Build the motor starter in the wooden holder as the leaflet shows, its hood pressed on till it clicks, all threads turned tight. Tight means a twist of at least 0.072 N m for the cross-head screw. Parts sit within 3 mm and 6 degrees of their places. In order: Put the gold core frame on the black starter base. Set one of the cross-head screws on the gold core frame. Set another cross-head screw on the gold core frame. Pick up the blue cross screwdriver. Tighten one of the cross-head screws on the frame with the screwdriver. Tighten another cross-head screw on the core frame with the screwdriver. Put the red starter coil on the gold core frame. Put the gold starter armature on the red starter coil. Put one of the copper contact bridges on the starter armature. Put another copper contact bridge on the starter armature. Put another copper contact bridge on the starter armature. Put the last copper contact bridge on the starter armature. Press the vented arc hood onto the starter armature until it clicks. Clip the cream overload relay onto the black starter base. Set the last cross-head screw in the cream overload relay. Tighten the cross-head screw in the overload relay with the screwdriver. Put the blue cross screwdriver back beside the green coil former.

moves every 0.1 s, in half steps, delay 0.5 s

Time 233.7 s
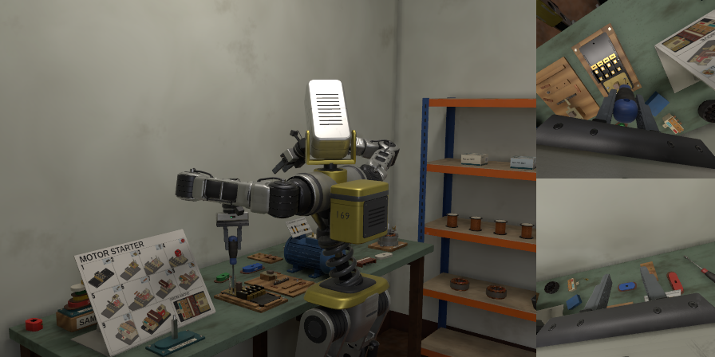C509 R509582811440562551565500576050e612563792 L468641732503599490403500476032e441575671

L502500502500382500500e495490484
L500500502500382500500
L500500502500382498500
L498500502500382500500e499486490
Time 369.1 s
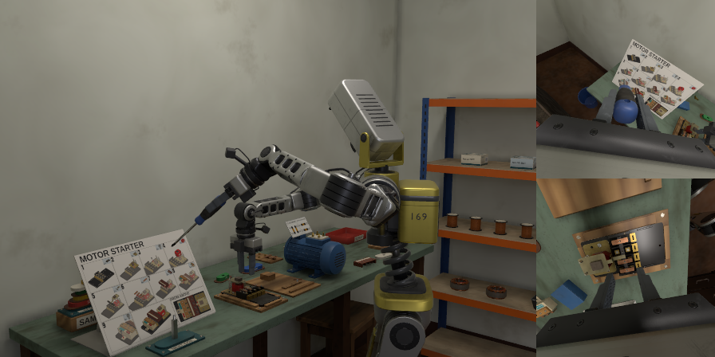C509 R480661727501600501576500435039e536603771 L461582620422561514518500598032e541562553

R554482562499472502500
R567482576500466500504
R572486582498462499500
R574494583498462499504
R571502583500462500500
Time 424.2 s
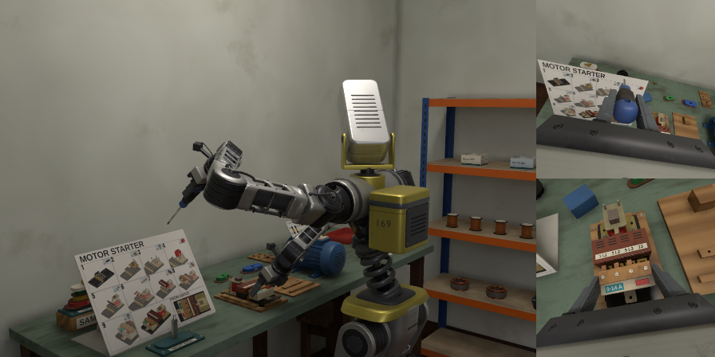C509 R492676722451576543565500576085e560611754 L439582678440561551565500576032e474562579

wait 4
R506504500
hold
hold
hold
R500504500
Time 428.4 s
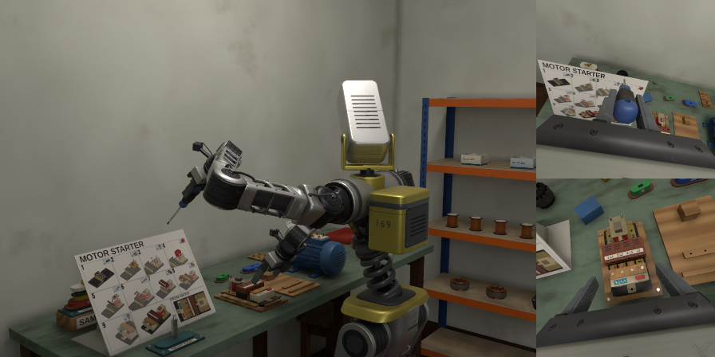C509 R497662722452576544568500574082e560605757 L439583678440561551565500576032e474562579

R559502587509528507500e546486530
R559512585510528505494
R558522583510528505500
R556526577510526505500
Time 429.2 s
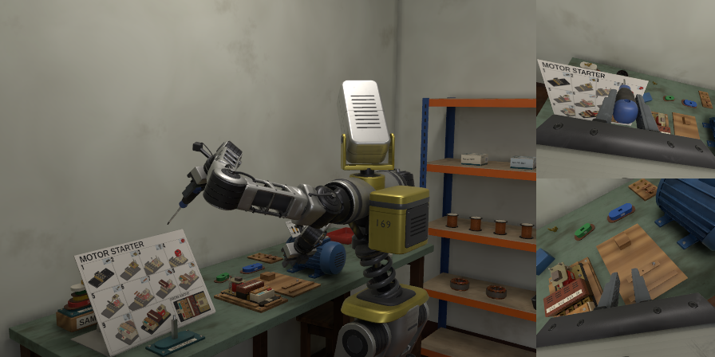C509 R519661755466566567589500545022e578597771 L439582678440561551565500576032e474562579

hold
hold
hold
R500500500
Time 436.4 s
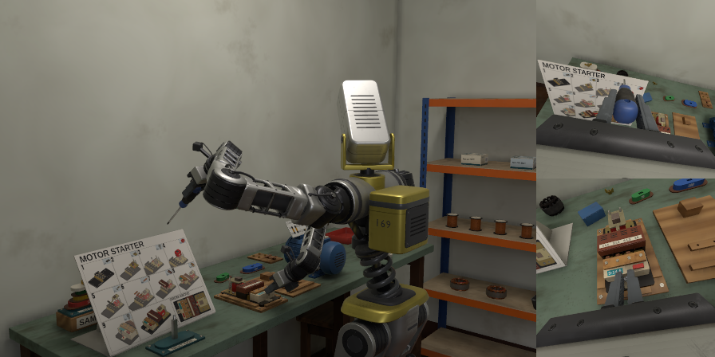C509 R499674717440562551565501576008e551604748 L439582678440561551565500576032e474562579

R500516500e493500491
hold
hold
R500502500500498500500
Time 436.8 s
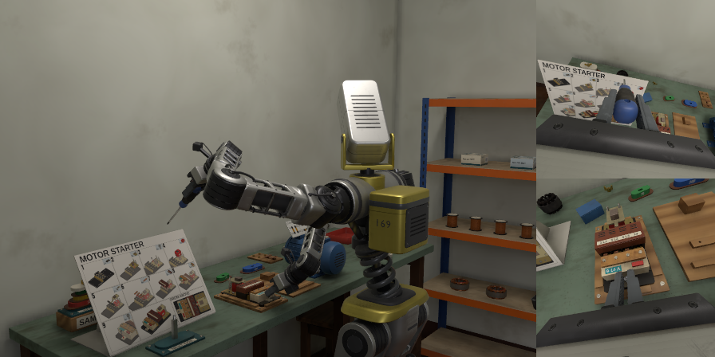C509 R498677717440562551565501576008e551606748 L439582678440561551565500576032e474562579

hold
hold
R500502500500500500509
hold
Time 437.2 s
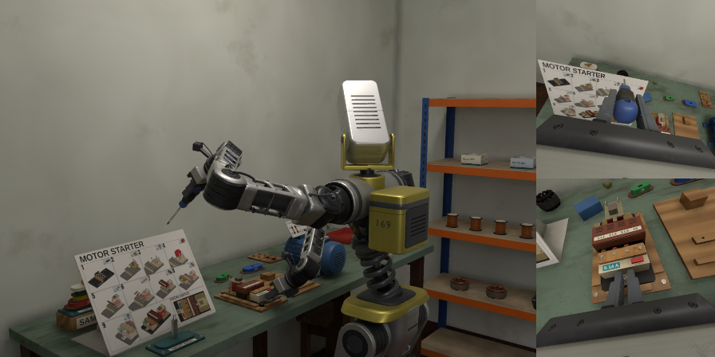C509 R499679717440562551565501576008e550606747 L439582678440561551565500576032e474562579

hold
hold
R502496500
R504484496
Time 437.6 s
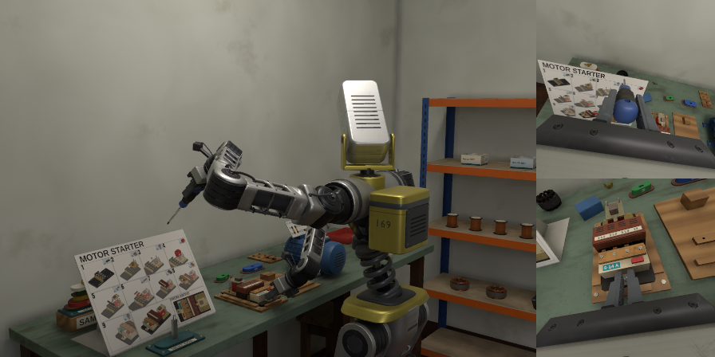C509 R499679717439562550564500577017e551606747 L439582678440561551565500576032e474562579

R508470495
R513454491
R513444489
R513448489
R511460491
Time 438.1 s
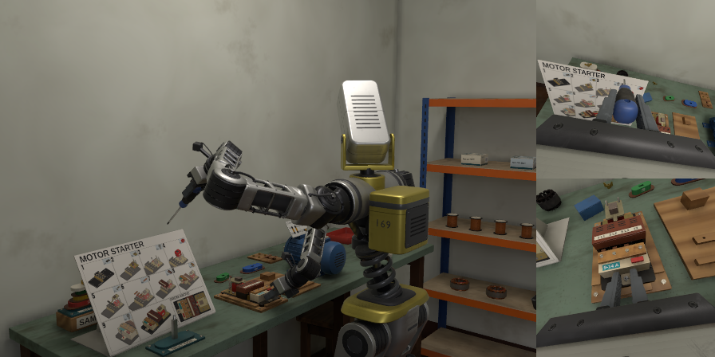C509 R499677716439562550564501577017e551605747 L439582678440561551565500576032e474562579

R506478494
Re496492498
hold
hold
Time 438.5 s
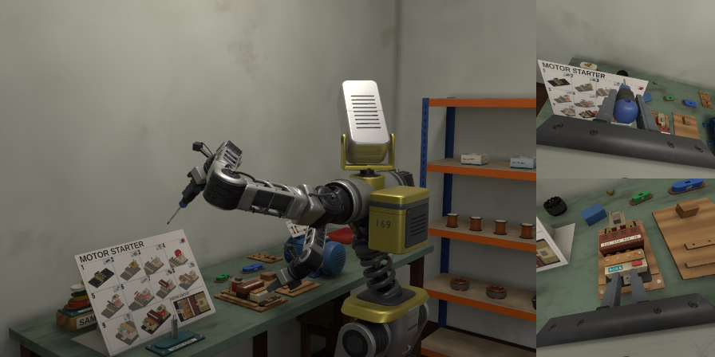C509 R501668715439562550564501577017e550600749 L439582678440561551565500576032e474562579

R505474512 L500486500
R510442529 L502472502
R517414543 L511460509498496498500
R518400552e540422551 L525460516495492492500
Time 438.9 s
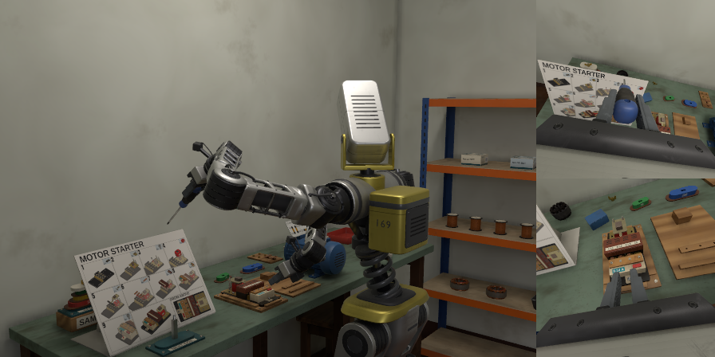C509 R502664714439562550564500577017e550598749 L439582678440561551565500576032e474562579

R516392557 L550474532487488485500
R509390559 L571498546484482479500e496418582
R503390560 L578520552484478475500e499422594
R499394564 L578538550484478473500e502438596
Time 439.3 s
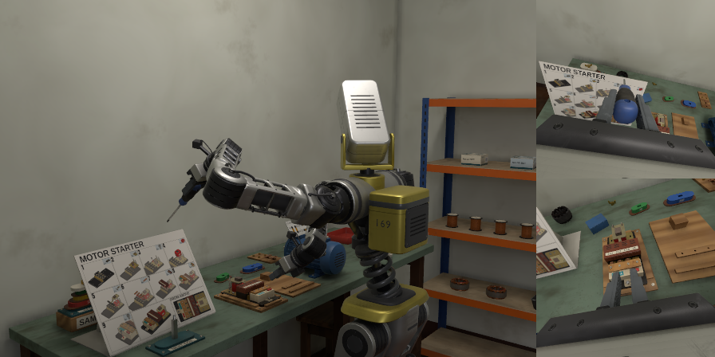C509 R504654719439562550564501577017e554591756 L440578678440562550564500577032e474559581

R501398566 L574552548484480475500
R507398569 L572558548486482475500
R518402574e603452522 L571564546490482475500
R528408578 L567568543492482477500
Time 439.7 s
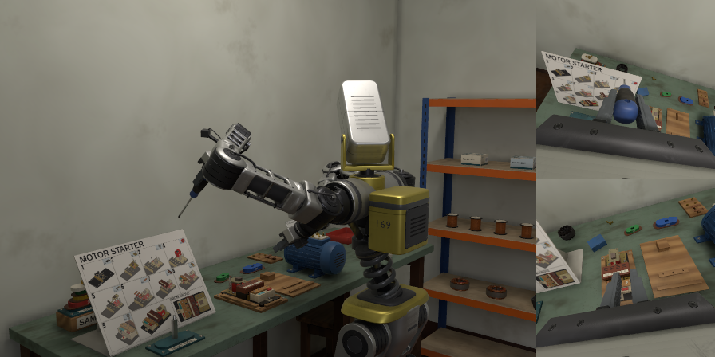C509 R507630731439561550564501577017e567573766 L453576687445575536554500584032e473544596

R538414579 L565572541492484477500
R548422580 L563574539492486477500
R557430585 L559578537494486479500e502516574
R563438587 L555580536494486479500e502520572
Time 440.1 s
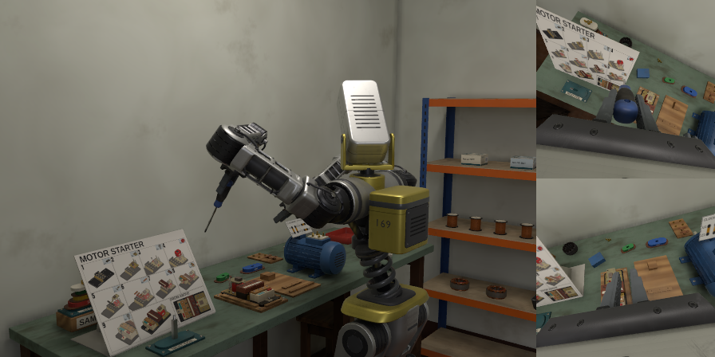C509 R508611744439562550564500577017e587561773 L467587696455586522543500590032e474538616

R563452595 L553582536494486479500
R556466599500502500500 L549584534495486482500
R545480590 L548588530497488484500
R532488573 L544586528497490484500
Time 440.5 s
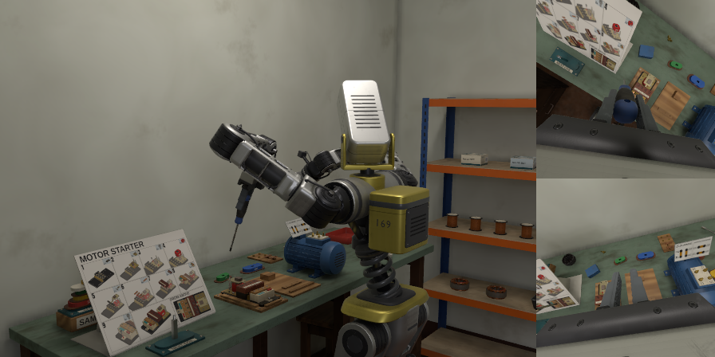C509 R519592763440561551564500577017e613560775 L482604705469594510530500595032e474540633

R517494541 L534572523499492486500
L523552516499494490500
R500500500 L513530509
L508514505500498498500
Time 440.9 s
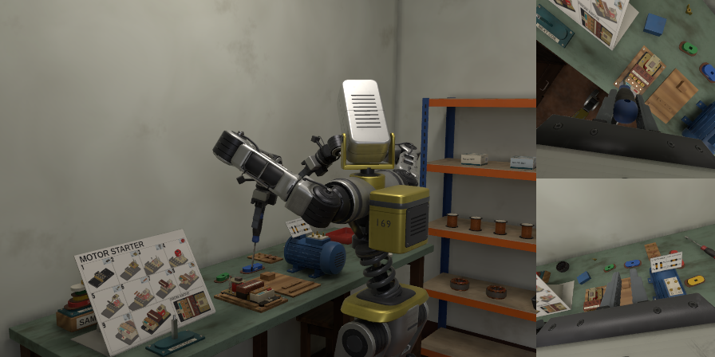C509 R531584783440562551565501576017e632567772 L493623713481598504521500598032e474547648

hold
hold
hold
hold
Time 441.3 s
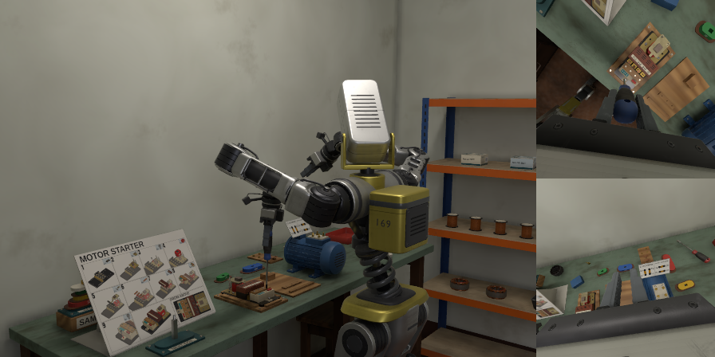C509 R533583788440562551565500576017e635568771 L498634716489599501516500599032e474555655

hold
L500508500500502500500
L500516500500504500500
L500520500500506500500
L500516500
L502514500
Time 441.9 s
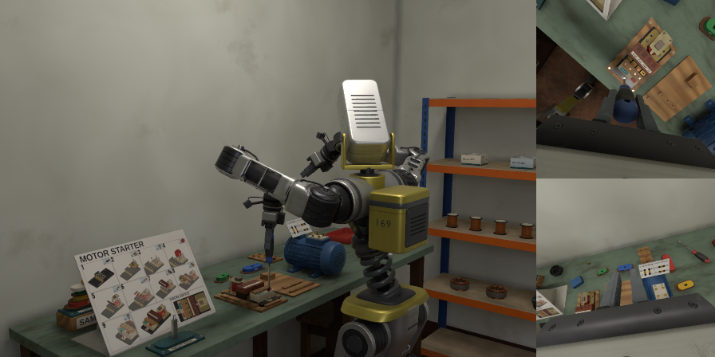C509 R533583788440561551565500576017e635568771 L499635716489599502516500599032e474555655

L502512500
L500512500
L498512500500508500500
L500508500500546500500
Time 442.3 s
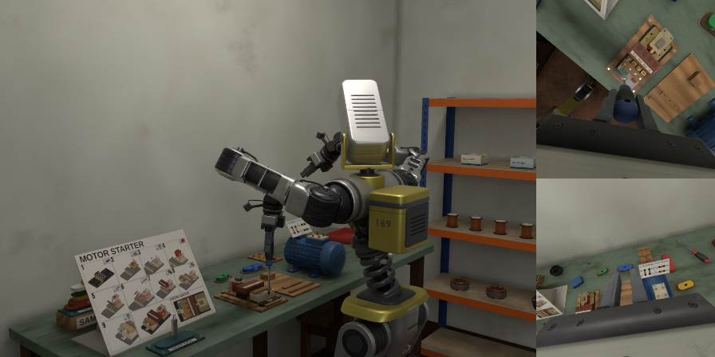C509 R533583788440561551565500576017e635568771 L499639717489599502519500598032e474557656

L500504500500586500500e491506487
L500504502500608500500
L500504502500612500500
L502504500500612500500
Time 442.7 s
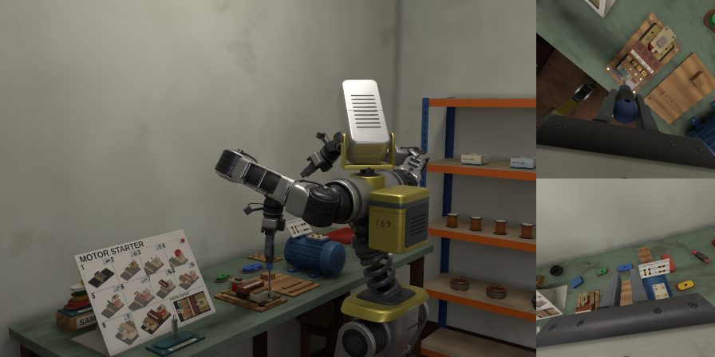C509 R533583788440561551565500576017e635568771 L499641717489599502521500598032e474558657

L502504500500614500500
L502504500500614500500
L502504498500614500500
L502504498500614500500e492520493
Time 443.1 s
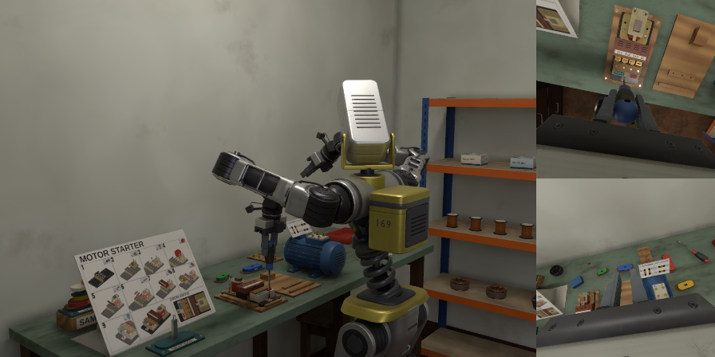C509 R533583788440561551565500576017e635569771 L499641717494599509585500553032e471560653

L502504498500612500500
L500504498500612500500
L500504498500614500500
L500504498500614500500
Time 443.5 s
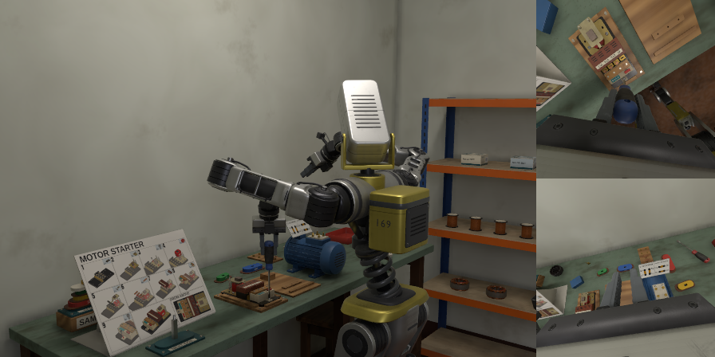C509 R533583788440561551565500576017e635569771 L500641717503599511597500474032e468565649

L500504498500614500500e503510510
L500504496500614500500
L500504496500614500500
L498504498500614500500
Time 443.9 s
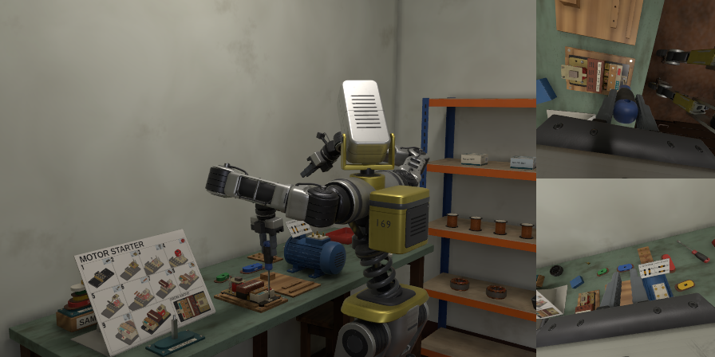C509 R533583788440561551565500576017e635569771 L500641717510599505547500412032e467570649

L498504498500614500500
L498504498500612500500
L498504498500612500500e509502517
L498504498500614500500
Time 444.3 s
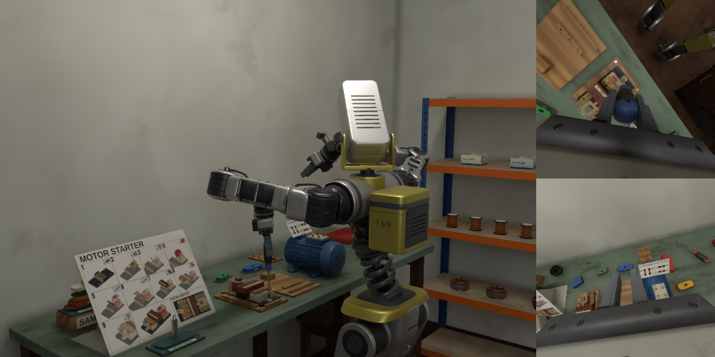C509 R533583788440561551565500576017e635569771 L500641716511599497467500405032e468572652

L498504500500606500500
L498504500500568500500
L498504500500528500500
hold
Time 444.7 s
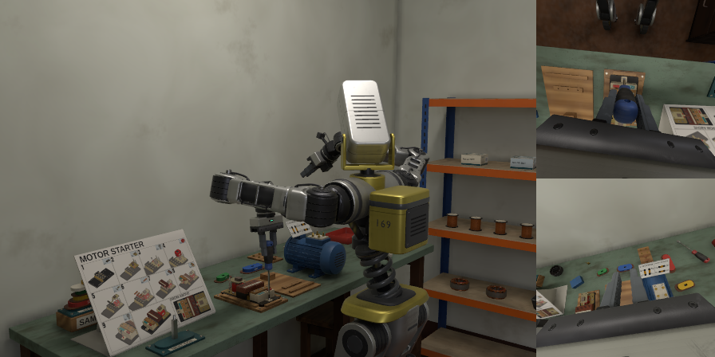C509 R533583788440561551565500576017e635569771 L500641716506599491414500450032e469574655

hold
L500498500500494500500
L500492500500480500500
L502490500500444500500
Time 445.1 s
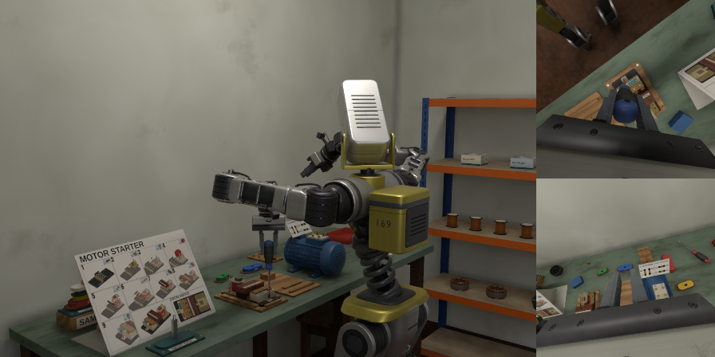C509 R533583788440561551565500576017e635568771 L500641716501599489400500498032e470574657

L502494500500406500500
L502498500500386500500e493492485
Re502494498 L502500500500384500500
L502500502500384500500
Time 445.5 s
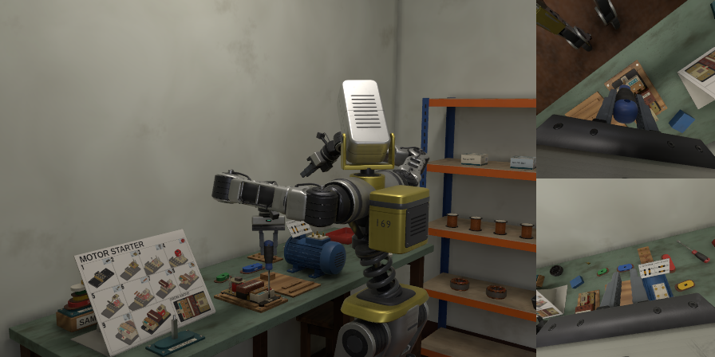C509 R533583788440562551565500576017e635569771 L500641716502599489401500488032e470574657

L502500502500382500500
L500500502500382500500
L500498502500382500500e495482484
L500498502500382500500
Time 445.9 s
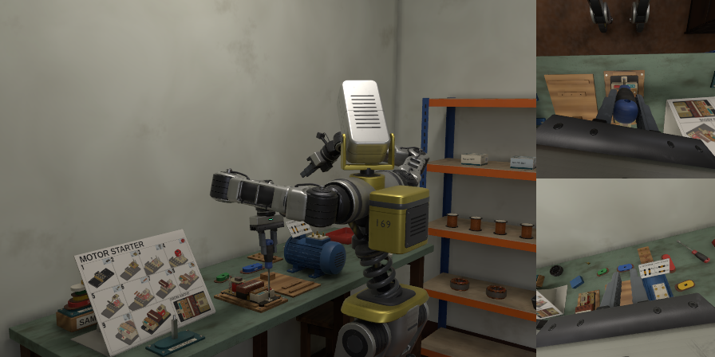C509 R533583788440562551565500576017e635568771 L500640716508599493432500426032e469572654

L500500502498382500500
L498500502500382500500
L498500502500384500500e504476498
L498498502500382500500
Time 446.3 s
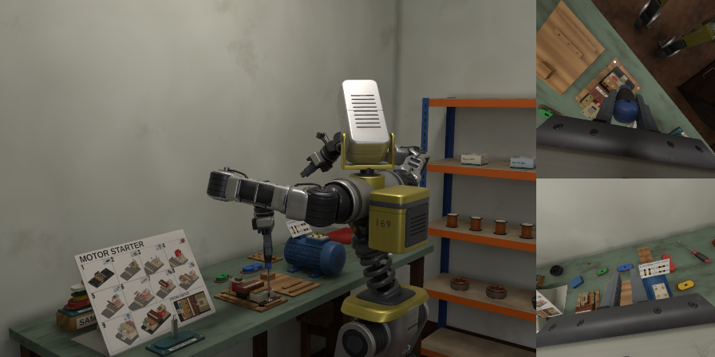C509 R533583788440561551565500576017e635568771 L500640716511599502512500401032e467570650

L500500502500382500500
L498500500500382500500
L498500500500382500500e515474515
L498498500500382500500
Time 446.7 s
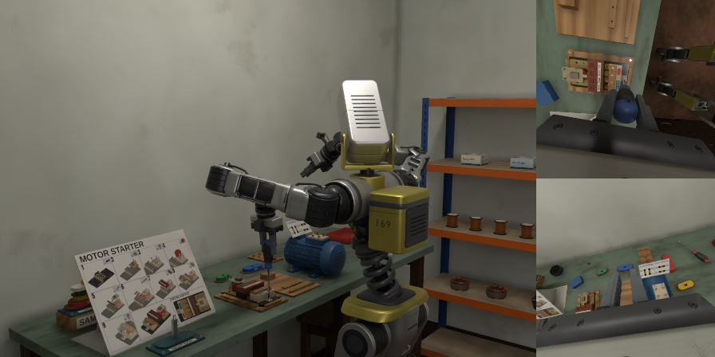C509 R533583788440561551565500576017e635568771 L500640717506599509583500444032e467566649

L498498500500382500500
L498500498500382500500e518482522
L498500498500382500500
L498500498500382500500
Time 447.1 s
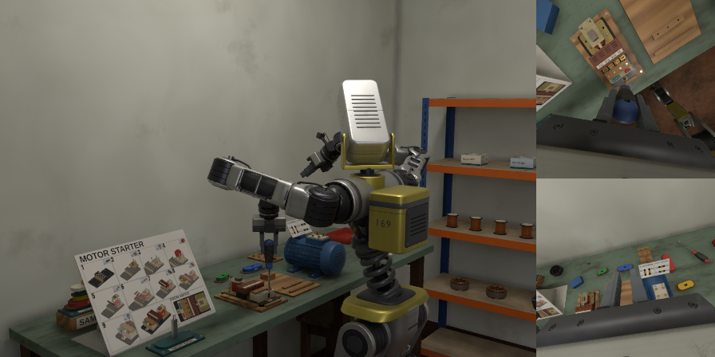C509 R533583788440561551565500576017e635568771 L499640717496599510593500536032e470561651

L500500498500390500500e519486520
L500506498500430500500
L500512500500482500500
L500512500500544498500
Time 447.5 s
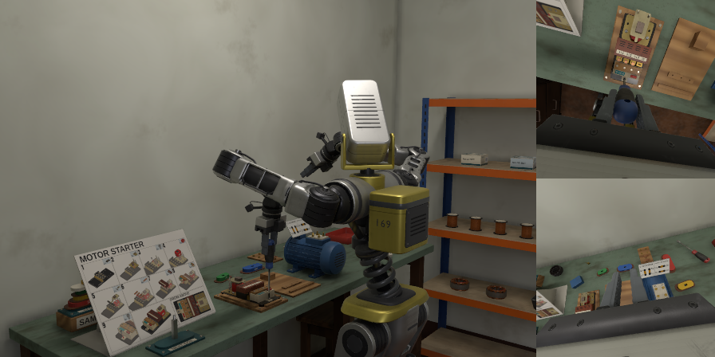C509 R533583788440561551565500576017e635568771 L499640717490599505543500590032e474557655

L500506500500592500500
L502506502500614500500
L502506502500620500500
L500506500500622500500e482516478
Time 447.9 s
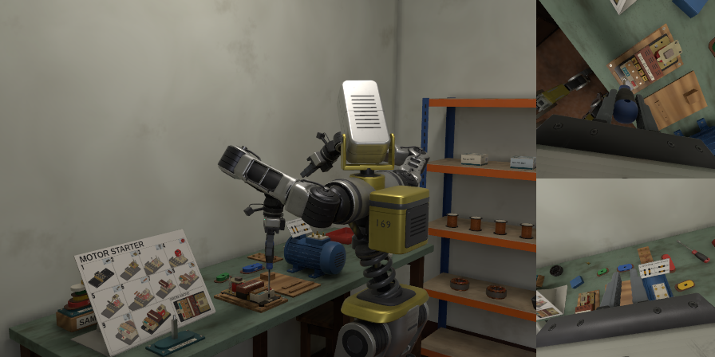C509 R533583788440561551565500576017e635568771 L499641716489599499494500600032e476556658

L502506500500622500500
L502506500500620500500
L502506498500620500500
L502506498500622500500
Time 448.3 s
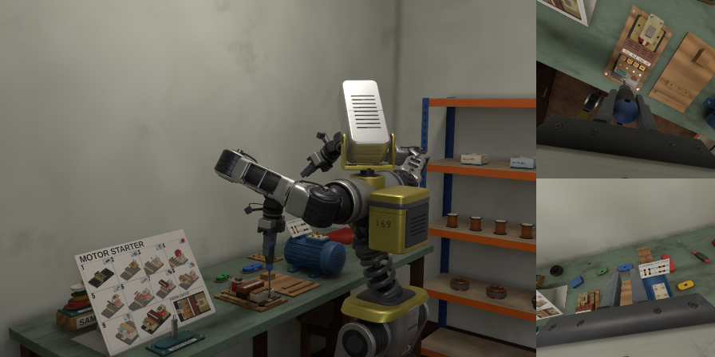C509 R533583788440561551565500576017e635568771 L499641717491599507563500578032e473559655

L500506498498622500500
L500506498498622500500e494522498
L500506496500620500500
L500506496500620500500
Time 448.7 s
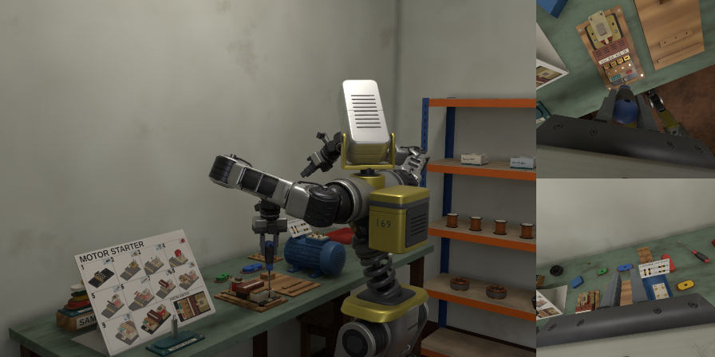C509 R533583788440561551565500576017e635568771 L500641717500599511600500503032e469563650

L500506496500622500500
L500506496500622500500
L498506496500622500500e505512514
L498506496500622500500
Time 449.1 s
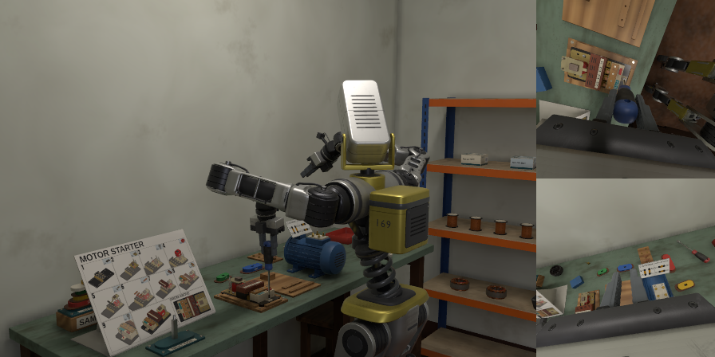C509 R533583788440561551565500576017e635568771 L500641717508599507566500425032e467568649

L498506498500620500500
L498506498500620500500
L498506498500622500500
L498506498500622500500e507502513
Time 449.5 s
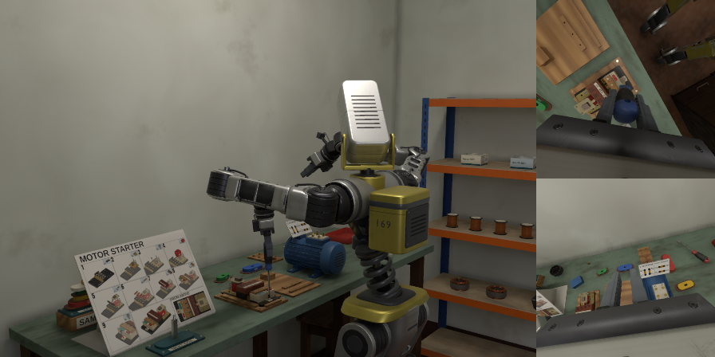C509 R533583788440561551565500576017e635568771 L500641716511599497475500403032e468572652

L496506498500614500500
L498506500500572500500
L498506500500528500500
hold
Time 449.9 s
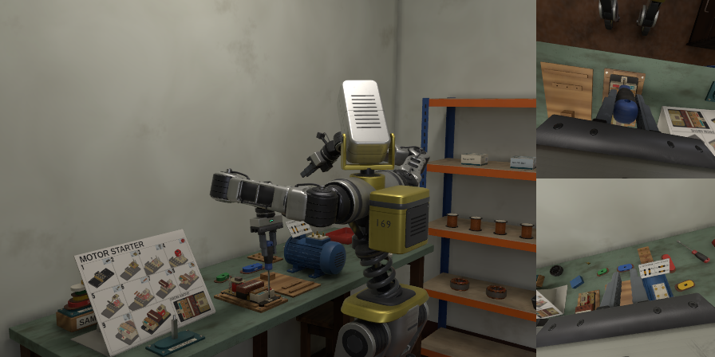C509 R533583788440561551565500576017e635568771 L500641716505599490410500457032e470574656

hold
L500498498500496500500
L500492498500484500500
L500490500500446500500
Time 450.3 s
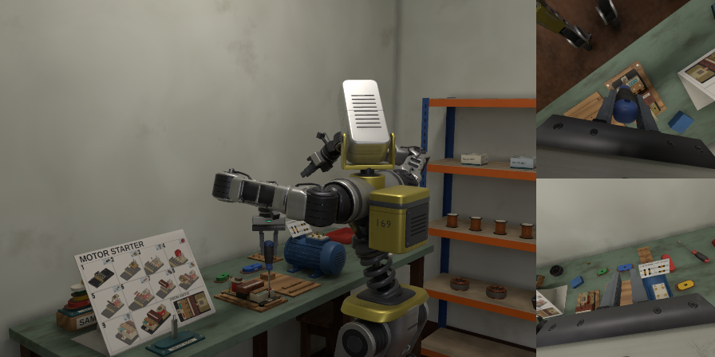C509 R533583788440561551565500576017e635568771 L500642716501599489400500498032e471574657

L502494500500406500500
L502498500500386500500e493492485
L502500502500384500500
L502500502500382500500
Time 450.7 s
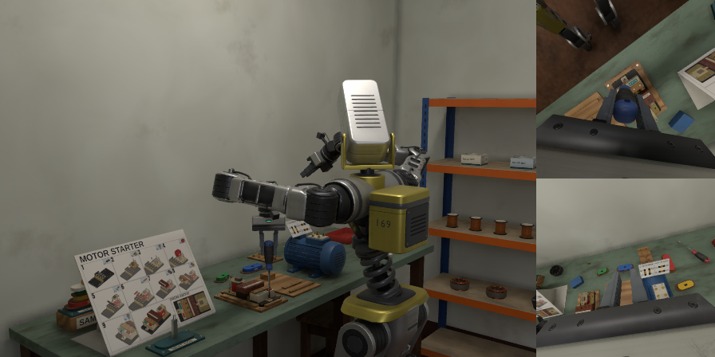C509 R533583788440562551565500576017e635568771 L500641716502599489401500488032e470573657

L502500502500382500500
L500500502500382500500e495484486
R500500500 L500500502500382500500
L500498502500382500500
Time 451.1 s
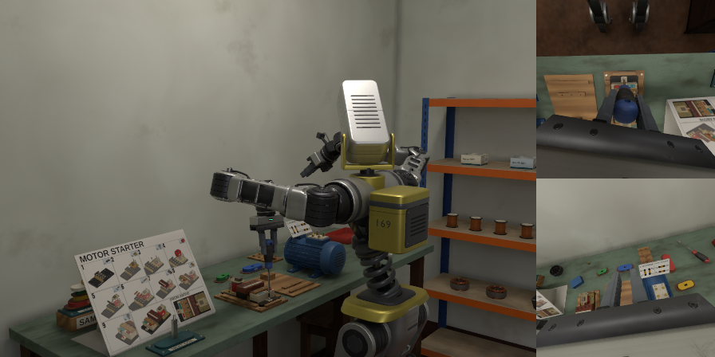C509 R533583788440561551565500576017e635568771 L500640716508599493432500426032e469572654

L500498502500384500500
L498500502500384500500
L498500502498382500500e506474500
L498500502498382500500
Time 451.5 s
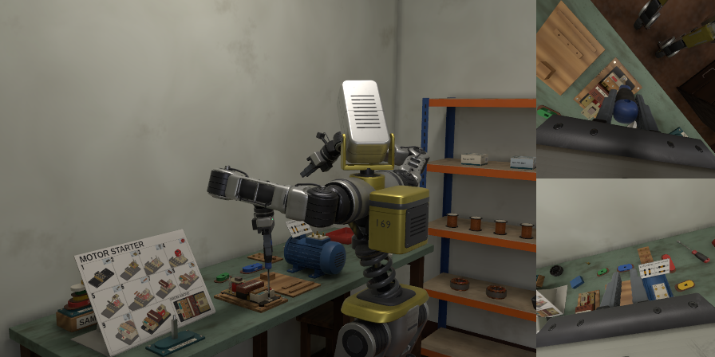C509 R533583788440561551565500576017e635568771 L500640716511599503522500403032e468569650

L500500500500382500500
L498500500500382500500
L498498500500382500500e517474517
L498498500500382500500
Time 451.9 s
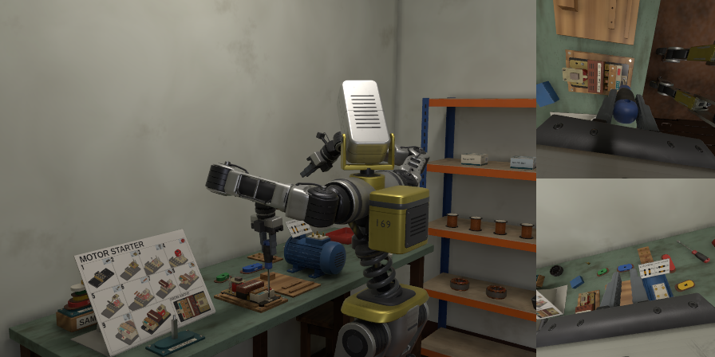C509 R533583788440561551565500576017e635568771 L500640717505599509588500453032e468565649

L498500500500382500500
L498500498500382500500e522478524
L498500498498382500500
L498498498498382500500
